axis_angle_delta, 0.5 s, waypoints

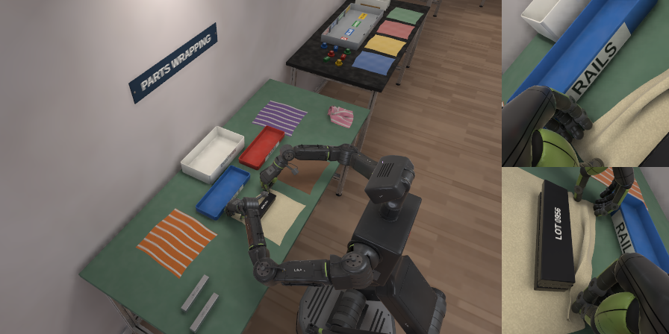R 574 -129 17, 0 0 -100, 50 86 0, 0, tips 13 53 121, 21 51 126, 2 47 125, -13 47 122, -28 49 109. L 622 80 15, 1 0 -100, -95 31 -1, 32, tips 15 -24 124, 21 -73 125, 4 -69 125, -12 -70 121, -27 -71 109. Base. Camera 30 890 1407, 37 -58 -73, -85 -53 -1

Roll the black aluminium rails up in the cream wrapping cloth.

right position: 2.4 -0.1 -0.2; rotation: 0.11 -0.96 0.25 0.2; thumb: 0.6 2.3 -1.3; index: -0.2 -2.0 -1.0; middle: 0.3 -0.8 -0.5; ring: 0.0 0.0 0.0; little: 0.0 0.0 0.0
left position: 0.3 0.0 -0.1; rotation: -0.07 -0.85 0.52 0.1; gripper: 2.5; thumb: 0.0 -0.1 0.0; index: 0.0 0.4 0.0; middle: 0.0 0.0 0.0; ring: 0.0 0.1 0.0; little: 0.0 0.0 0.0
base: 0.0 0.0 0.0
